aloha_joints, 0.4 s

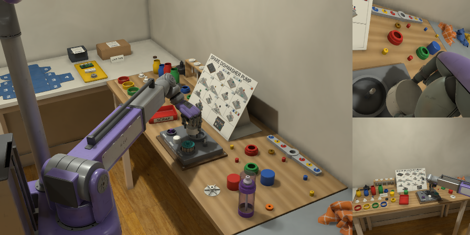R joints -51 90 175 -37 -93 94, 552 446 962, 1 0 -100, 72 -70 0, 27, tips 15 13 122, 15 77 123, 7 33 70, -8 29 65, -17 31 57. Torso joints 662. Base. Camera 101 -940 1856, 23 84 -50, 96 -29 -5
[-0.894, 1.573, 0.175, -0.648, -1.625, 1.649, 0.28, 0.015, 0.013, 0.122, 0.015, 0.077, 0.123, 0.007, 0.033, 0.070, -0.008, 0.029, 0.065, -0.017, 0.031, 0.057, 0.662, 0.000, 0.000, 0.000]

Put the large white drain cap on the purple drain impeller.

[-1.039, 1.560, 0.222, -0.627, -1.711, 1.779, 0.13, 0.017, 0.043, 0.115, 0.019, 0.045, 0.116, 0.007, 0.033, 0.070, -0.008, 0.029, 0.063, -0.016, 0.031, 0.058, 0.662, 0.000, 0.000, 0.000]
